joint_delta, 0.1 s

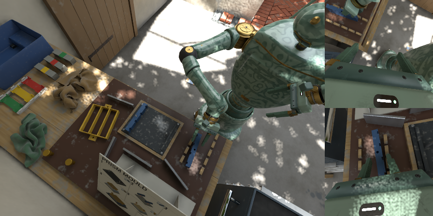R joints 97 27 -92 102 -156 75 44, 626 -35 85, 66 25 -71, 35 -94 0, 42. L joints 113 45 -58 141 133 -96 -112, 337 70 265, 26 -51 -82, -90 -44 -1, 110. Torso joints 241. Base. Camera 880 -59 815, -31 -28 -91, -72 70 3

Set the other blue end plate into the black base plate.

R475475501440500464490500 B500500500
